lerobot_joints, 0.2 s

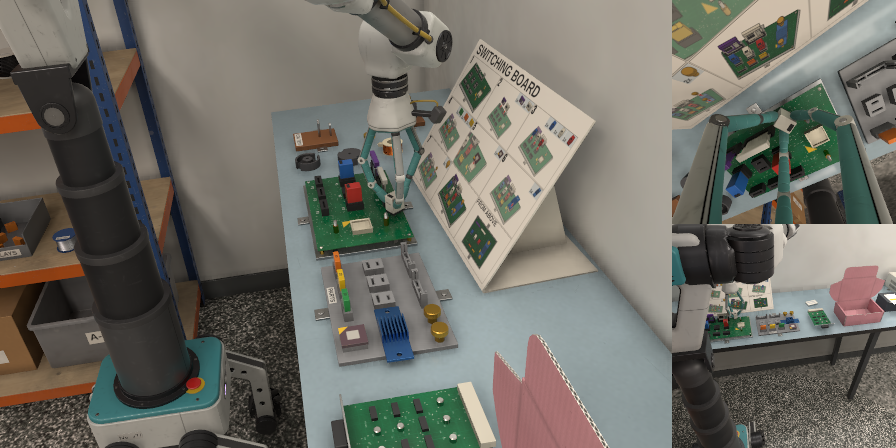R joints 89 26 -126 75 -80 55 16, 558 -114 39, 0 0 -100, -87 -50 0, 21, tips 0 -16 198, 15 9 199, -14 8 199. Torso joints 483. Base. Camera 388 -1090 616, 5 84 -53, 99 -12 -9
{"j1.pos": 89.0, "j2.pos": 25.9, "j3.pos": -126.1, "j4.pos": 75.0, "j5.pos": -80.3, "j6.pos": 54.6, "j7.pos": 16.4, "grip.pos": 12, "thumb_x.pos": 0.0, "thumb_y.pos": -16.4, "thumb_z.pos": 197.9, "index_x.pos": 15.1, "index_y.pos": 8.9, "index_z.pos": 198.5, "middle_x.pos": -14.1, "middle_y.pos": 7.9, "middle_z.pos": 198.8, "t1.pos": 482.9, "forward.pos": 0.0, "left.pos": 0.0, "turn_left.pos": 0.0}

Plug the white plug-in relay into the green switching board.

{"j1.pos": 89.2, "j2.pos": 26.0, "j3.pos": -126.1, "j4.pos": 75.1, "j5.pos": -80.3, "j6.pos": 54.7, "j7.pos": 16.4, "grip.pos": 3, "thumb_x.pos": 0.0, "thumb_y.pos": -2.3, "thumb_z.pos": 193.1, "index_x.pos": -5.2, "index_y.pos": -2.2, "index_z.pos": 190.6, "middle_x.pos": 4.5, "middle_y.pos": -2.9, "middle_z.pos": 190.9, "t1.pos": 482.9, "forward.pos": 0.0, "left.pos": -0.1, "turn_left.pos": 0.0}
